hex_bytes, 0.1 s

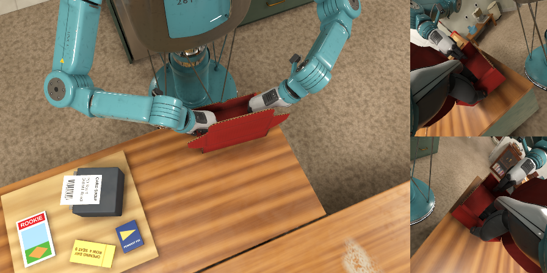R -24 888 362, -13 99 -4, 95 14 28, 0, tips 16 36 123, 16 55 124, 7 45 63. L 155 886 415, 4 100 0, 96 -4 26, 0, tips 17 -35 124, 17 -56 123, 7 -45 62. Base. Camera 930, -1 93 37, 100 1 0

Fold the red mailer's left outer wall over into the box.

83588D7D67FD7F379CFFF8008008008008008008008008008888927EC7FA7FF78AFFF80A7EE7F9800800800800800800800800800
